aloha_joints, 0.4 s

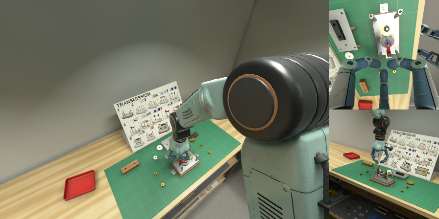R joints -13 22 115 -3 35 -157, 410 98 104, 0 0 -100, -99 14 0, 17, tips 0 -17 133, 14 8 132, -14 8 133. Torso joints 269. Base. Camera 56 200 725, 75 -8 -66, -11 -99 0
[-0.226, 0.382, 2.011, -0.053, 0.606, -2.734, 0.12, 0.000, -0.017, 0.133, 0.014, 0.008, 0.132, -0.014, 0.008, 0.133, 0.269, 0.000, 0.000, 0.000]

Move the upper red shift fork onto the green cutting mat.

[-0.193, 0.421, 2.060, -0.056, 0.515, -2.882, 0.12, 0.000, -0.016, 0.132, 0.014, 0.008, 0.132, -0.015, 0.008, 0.133, 0.269, 0.000, 0.000, 0.000]
